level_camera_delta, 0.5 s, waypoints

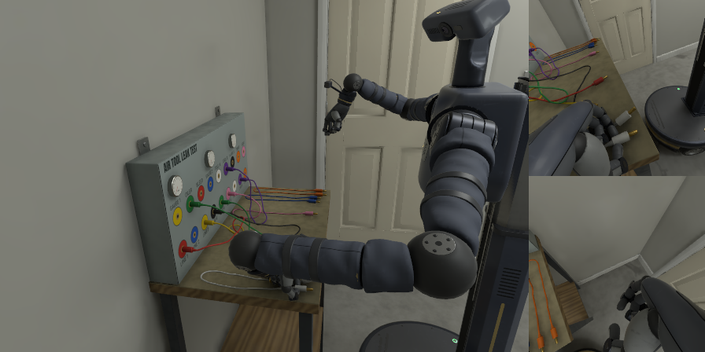R 262 319 1298, -14 85 -50, -40 42 82, 11, tips 17 28 106, 17 66 108, 6 43 74, -10 40 66, -22 39 60. L 53 513 598, 35 94 -6, -17 0 -99, 2, tips 17 -34 106, 18 -59 108, 6 -43 74, -10 -40 66, -21 -39 60. Base. Camera 1369, -2 35 94, 100 5 0

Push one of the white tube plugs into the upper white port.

R499500500500500500499t500500500i500500500m500500500l500500500 L498474507494482499498t503477486i505523485m501500494r500500495l501499495 B500500500
